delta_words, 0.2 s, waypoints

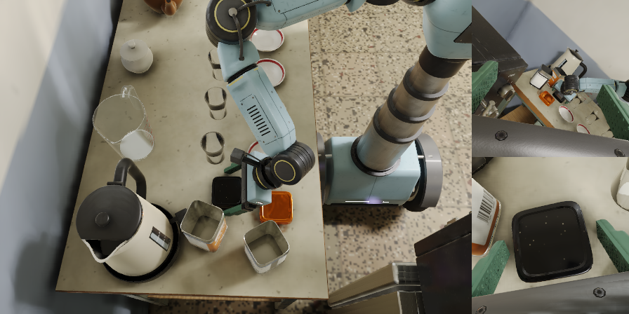R -48 814 304, -65 76 1, 1 -1 100, 97. L 582 478 285, -90 7 -44, -43 -40 81, 110. Camera 1711, -4 90 44, 100 4 0

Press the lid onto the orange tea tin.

R up 8
